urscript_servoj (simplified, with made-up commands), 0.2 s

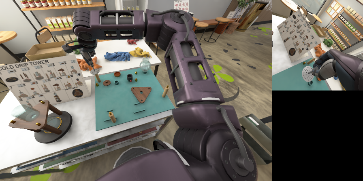R joints 111 27 -98 94 79 -69 57, 562 -15 1127, 0 0 -100, 97 26 0, 6, tips 13 30 104, 19 47 105, 5 50 105, -8 36 47, -18 35 43. Torso joints 682. Base. Head -28 52. Camera 118 -37 1396, 55 -29 -78, -46 -89 0
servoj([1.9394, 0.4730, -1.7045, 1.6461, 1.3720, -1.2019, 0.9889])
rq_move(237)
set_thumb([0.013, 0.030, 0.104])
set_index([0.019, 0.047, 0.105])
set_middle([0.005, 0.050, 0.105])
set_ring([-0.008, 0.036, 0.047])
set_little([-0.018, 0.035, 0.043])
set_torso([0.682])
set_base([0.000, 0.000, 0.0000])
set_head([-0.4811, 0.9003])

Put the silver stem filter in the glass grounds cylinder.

servoj([1.9395, 0.4714, -1.7045, 1.6444, 1.3724, -1.2023, 0.9888])
rq_move(255)
set_thumb([0.014, 0.042, 0.100])
set_index([0.018, 0.040, 0.103])
set_middle([0.004, 0.044, 0.103])
set_base([0.000, 0.001, 0.0029])
